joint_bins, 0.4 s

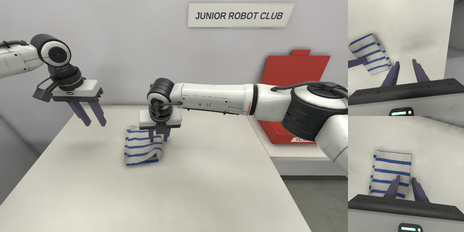R joints 89 4 -97 75 -103 71 -115, 549 60 801, 27 12 -95, 16 -98 -8, 42. L joints 101 47 -99 86 93 -84 -143, 556 282 883, 14 0 -99, 3 100 0, 46. Torso joints 270. Base. Head 0 40. Camera 155 0 1248, 76 0 -64, 0 -100 0

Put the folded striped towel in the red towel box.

126 128 127 127 127 126 128 83 128 128 128 128 128 128 128 91 128 128 128 128 128 128
